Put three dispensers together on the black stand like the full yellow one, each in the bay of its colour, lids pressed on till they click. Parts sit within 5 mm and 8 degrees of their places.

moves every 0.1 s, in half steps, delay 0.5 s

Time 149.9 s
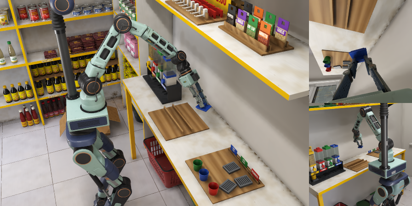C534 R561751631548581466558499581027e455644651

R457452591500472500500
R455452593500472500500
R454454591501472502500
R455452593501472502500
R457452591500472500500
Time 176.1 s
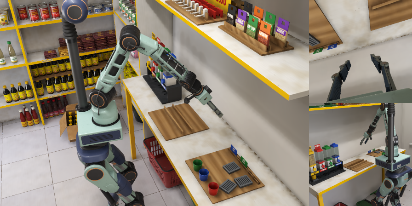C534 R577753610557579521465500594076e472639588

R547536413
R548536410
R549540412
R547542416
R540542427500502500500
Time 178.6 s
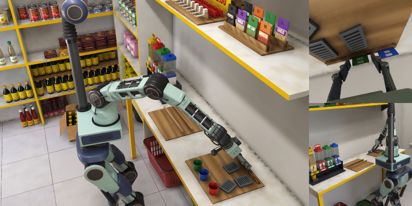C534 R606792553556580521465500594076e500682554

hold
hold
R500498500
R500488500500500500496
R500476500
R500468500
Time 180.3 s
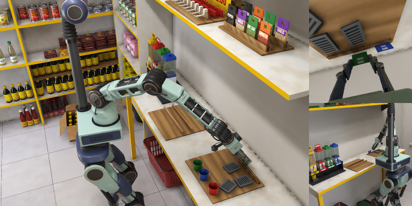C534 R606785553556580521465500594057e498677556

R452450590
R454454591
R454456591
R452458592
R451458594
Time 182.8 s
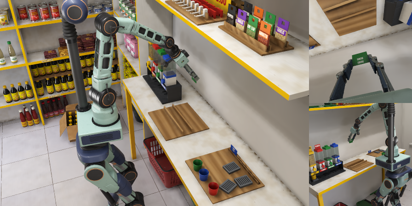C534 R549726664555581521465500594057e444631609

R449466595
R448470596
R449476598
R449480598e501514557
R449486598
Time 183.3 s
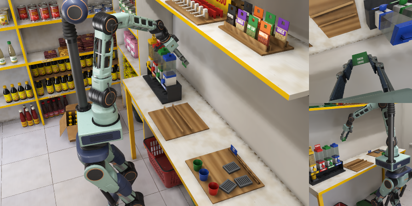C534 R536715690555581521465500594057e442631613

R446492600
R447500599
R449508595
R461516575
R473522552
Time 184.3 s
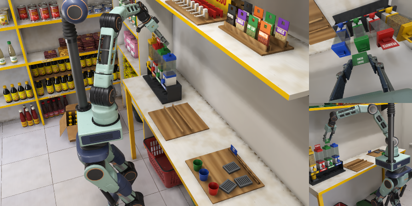C534 R510707739555581521465500594057e444642643

R504508502
R504510502
R503510500
R500510500
R500512500
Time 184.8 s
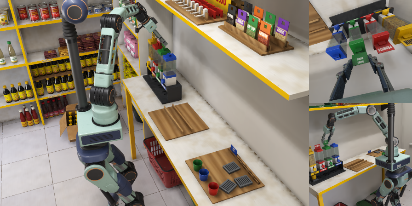C534 R508710744555581521465499594057e444643646

hold
R500504500
hold
hold
R500506500
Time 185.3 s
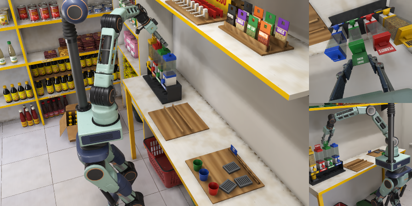C534 R508712745555581521465499594057e444644647

R500514500
R500514500
R500510500500500500512
hold
hold
hold
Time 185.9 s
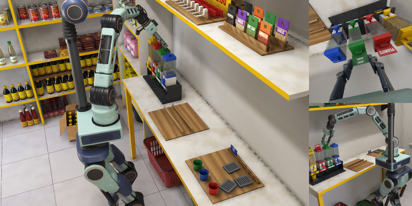C534 R508714744555581521465499594057e444644647

R497496500
R485478494
R474460488
R472456476
R482466466500500500507
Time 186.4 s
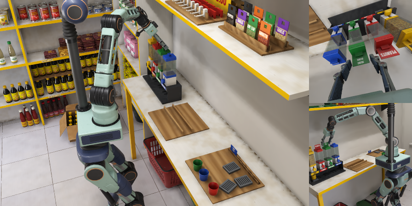C534 R509716745555581521465499594069e444644647

R504484442
R523498418
R535510405
R540516401
R544522403
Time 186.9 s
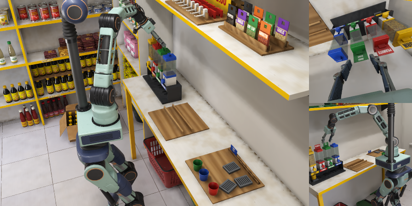C534 R504709742555581522465499594069e442641643

R547526403
R549530406497502500500
R549532412
R552536412
R553538411
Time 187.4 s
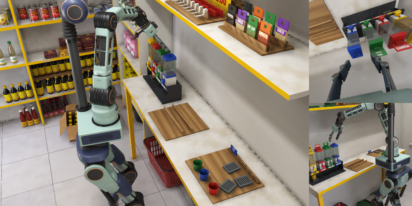C534 R509709721555581522464499593076e440633626

R553538414
R551540415
R554540415
R554542415
R554542415
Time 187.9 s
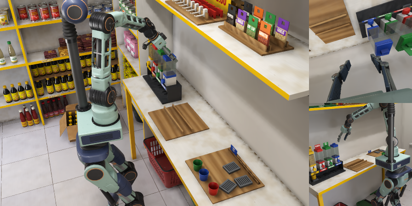C534 R523718696555581521465500594076e439630612

R553542417
R554542415
R556540417
R554542415
R553540417e546510495
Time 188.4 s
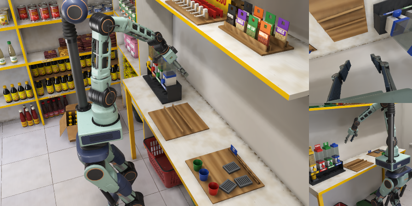C534 R537729672555581521465500594076e440630608

R551538421e551510489
R549536425e554512478
R549536425e557516462
R549538422e560520450
R552538422502500499500e560522441
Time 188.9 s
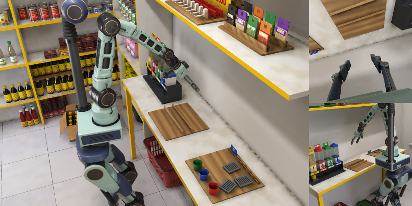C534 R550739651556581521465500594076e448631608

R552540419e561528433
R556542417
R554542415
R554542418
R554544415
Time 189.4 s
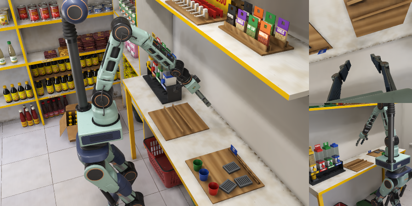C534 R565750628555581520465500594076e463635600

R554544418
R554542418
R554544418
R552546419
R544546431
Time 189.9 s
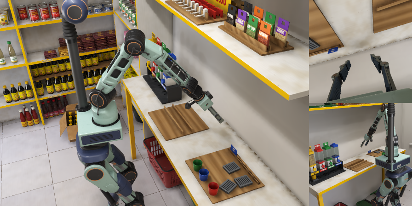C534 R580762605556581521465500594076e478644582

R530544454
R517534473
hold
hold
R498498501499500498500
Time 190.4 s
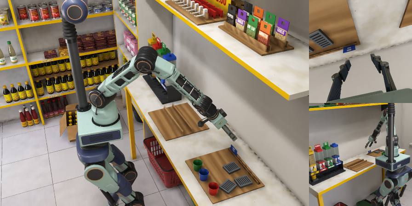C534 R594774583555581521465500594076e490659568

R500500500
hold
R500508500
R497524500
R496538498500500497500
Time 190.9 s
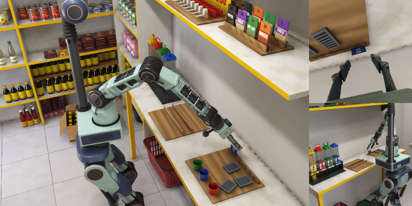C534 R599781576556580521465500594076e494666563

R497542500
R500536500
R501528502
R500520500
hold
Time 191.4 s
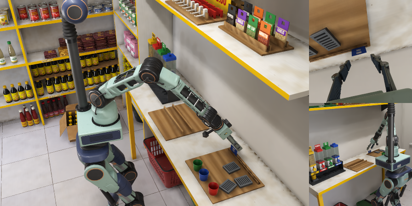C534 R598783576556580520465501594076e495667562

hold
R498500501500500500478
hold
hold
hold
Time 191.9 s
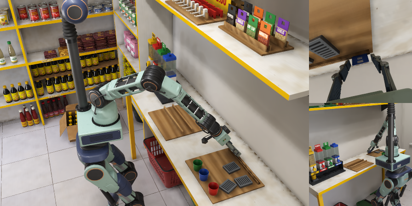C534 R598791576557580520465501594076e496674556

hold
hold
R500498500501500502496
R500488500
R500478500
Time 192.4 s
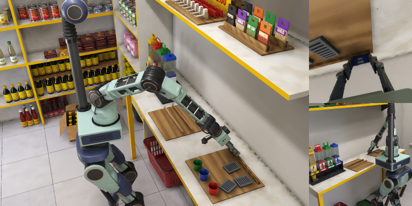C534 R598792576557579520465501594057e496674556

R500470500
R500466500
R500478500
hold
hold
hold
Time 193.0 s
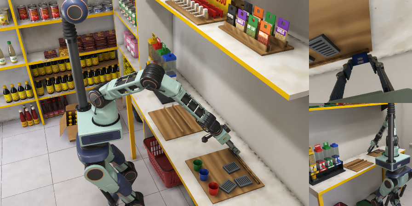C534 R598789576557580521465500594057e496672557

hold
hold
hold
hold
hold
R489480512
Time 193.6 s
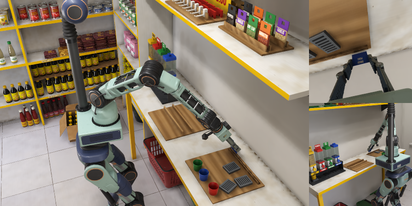C534 R598785576557580521465500594057e495669559

R476458528
R459446548
R449450567
R444452573
R441452576
R441454576
R443456579500498503500
R443454579
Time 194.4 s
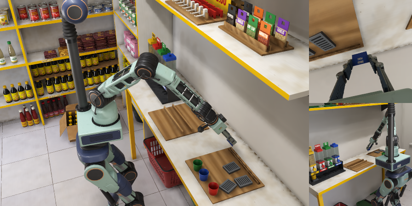C534 R592776583557579520466501594057e490661563

R445452580
R446454579
R446454579
R448454581
R448454581
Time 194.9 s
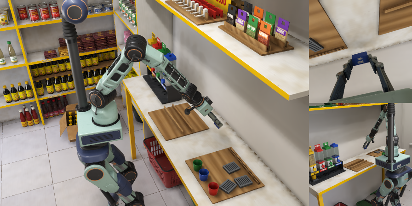C534 R576764604557580521465501594057e478646575

R451458578
R455460574
R456460576e446488529
R455458580498500501500e451490513
R455456580
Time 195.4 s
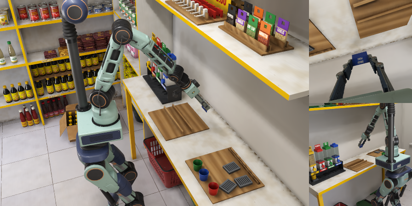C534 R563752624556580521465500594057e463635595

R456454584
R456454587
R457456586
R456456587
R457454589
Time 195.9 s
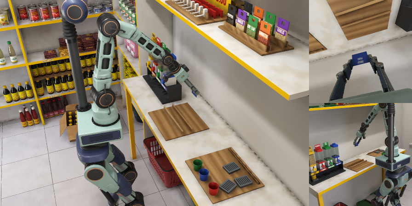C534 R549739647556580521465501594057e447630606

R460454589
R458454590
R460456589
R461458590
R462460592
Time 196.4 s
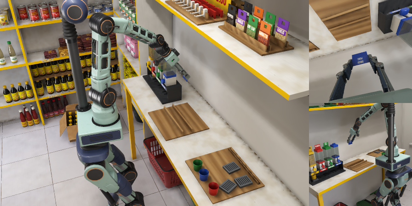C534 R537727671556580520465501594057e439630606

R463464593
R465468595
R463476596
R469490581
R476504562
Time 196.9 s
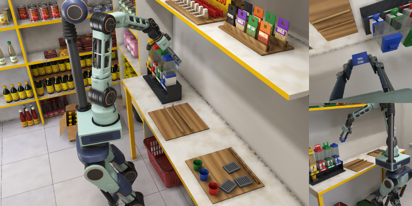C534 R526715695556581521465500594057e440630611

R488510536
R496506514
hold
hold
R500500500501500502500
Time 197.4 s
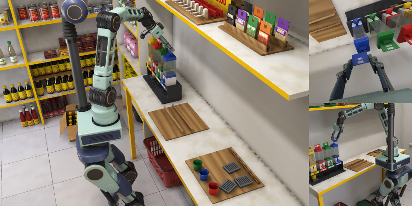C534 R517709719555581520465500594057e444634625

R503502500
R504502499501500502500
R503506500
R502510499
R500512500
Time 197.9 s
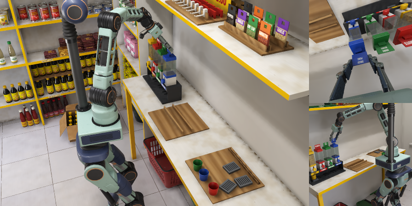C534 R516710722555581521465500594057e445635628

R500512500
hold
hold
hold
R500498500
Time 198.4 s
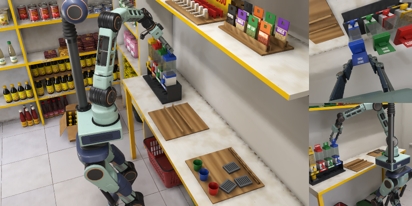C534 R517711722555581522465499594057e445635628

R499490498
R499488498
R496492498
R497502500
R498508501
R500512500
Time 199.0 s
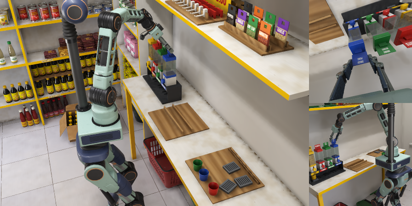C534 R517712722555581522465499594057e445635628

R500512500
R500510500
hold
hold
R500502500
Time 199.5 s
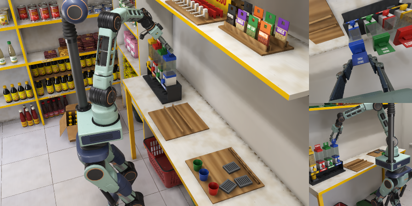C534 R516711722555581522465499594057e445635628

R502494499
R503492500
R504494502
R504502502
R501506502
R500510500
R500512500
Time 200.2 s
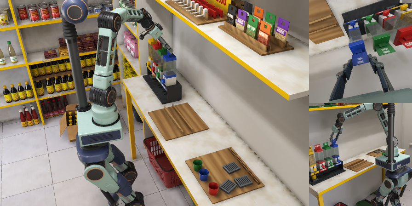C534 R516711722555581522465499594057e445635628

R500508500
hold
hold
R500498500
R499490498
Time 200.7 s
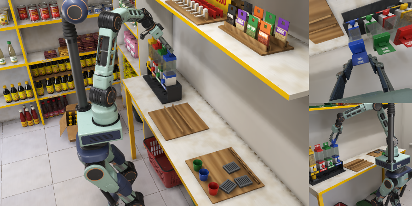C534 R517712722555581522465499594057e445635628

R499488498
R496492498
R497502500
R498508501
R500512500
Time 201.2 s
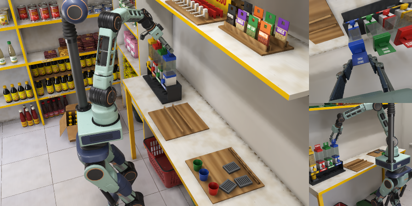C534 R517712722555581522465499594057e445635628

R500512500
R500510500
hold
hold
R500502500
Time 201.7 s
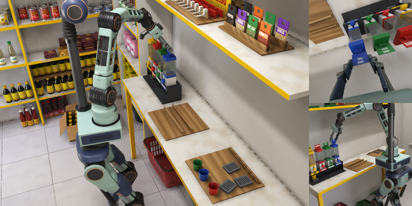C534 R516711722555581522465499594057e445635628

R502494499
R506492500
R508492504
R507502505
R504508502
R500510500
R499512498
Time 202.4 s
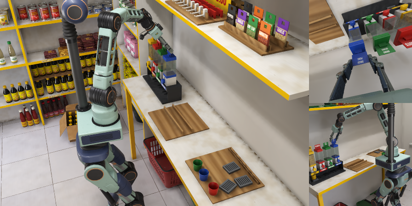C534 R516711722555581522465499594057e445635628

hold
hold
hold
hold
hold
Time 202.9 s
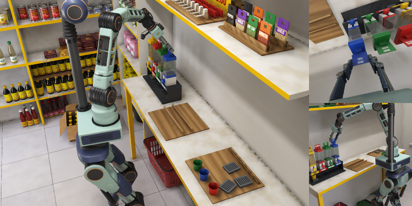C534 R518711722555581522465499594057e445635629

hold
R500508500
R500514500
R501514502
R500510500500500500512
R500506500
hold
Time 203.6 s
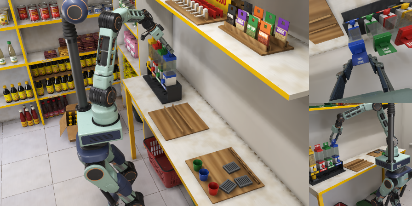C534 R517713722555581522465499594057e445635629

hold
R497496500
R485480494
R474462488
R472456476
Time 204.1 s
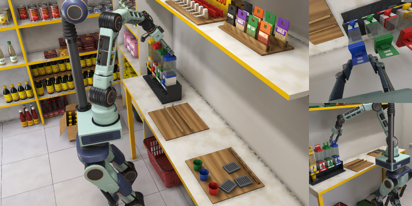C534 R517716722555581522465499594065e446636629

R478466471500500497500
R489482481
Re508498488
hold
Re520502493
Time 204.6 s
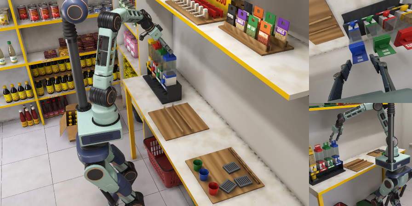C534 R515712721555581522465498594069e444634627

Re524502491
Re524502491
R500502500e522502492
Re522502492
Re525502492
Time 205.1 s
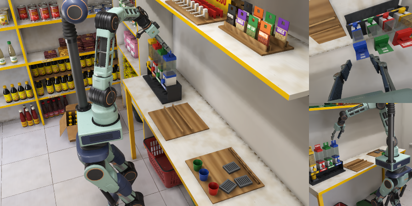C534 R511707717556580522465499594069e443633621

Re528504492
Re529506491
Re532508491
Re535508492
Re539510491
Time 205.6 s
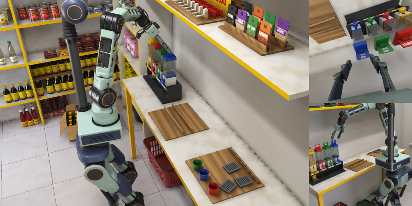C534 R512707717556580522465499594069e449633619

Re545514491
Re548516491
Re550520492
R504502489500498500496e543516482
R513508453502498499500e506494451
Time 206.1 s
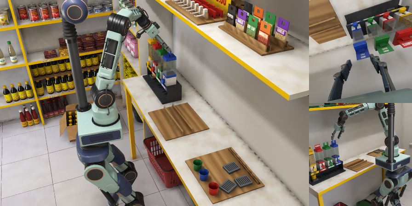C534 R512707717556580522465499594069e457635617

R520514418e478480424
R521518407500498497500e463478422
R526522413500498497500e452478431
R527524414500500497500e460486434
R527524414e486500431
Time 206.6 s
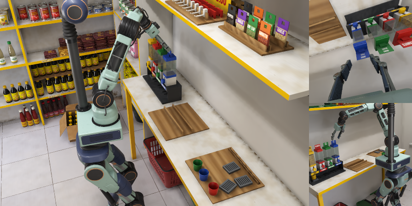C534 R512707717556580522465499594069e469639614

R531524409500500497500e507512418
R531524403
R532524398500500497500
R532526398500498497500
R533528399500498497500
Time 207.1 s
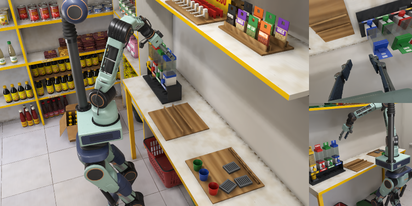C534 R517712696557578524463499593065e460634594

R533528399500500497500
R533530399500500497500
R533530399500500497500
R534532401500500497500
R537532404500498497500
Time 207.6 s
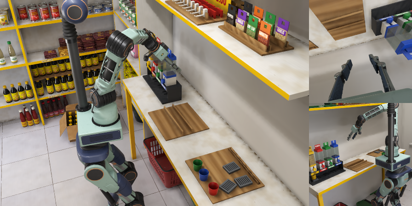C534 R525718670559576525462499592065e462640568

R538536405500498497500
R541538406502500496500
R542540410500500494500
R543546411e477556451
R546550415500500497500e483558454
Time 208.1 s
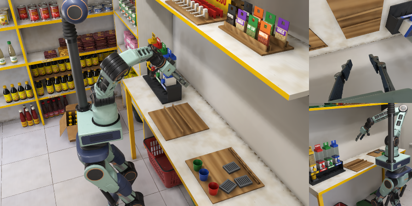C534 R534727640561574528460499592065e457653543

R547552416500500497500
R547554416500498497500
R547556419500498497500
R548556420500500497500
R548556420502500496500e498556476
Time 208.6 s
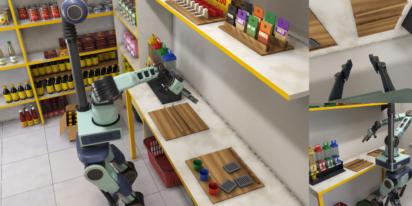C534 R545738615563572529458500591065e449669526

R547556419e498560476
R546556417500500497500e499556480
R547554419500500497500e506558485
R548554418500500497500e506564485
R548554418499500496500e507572486
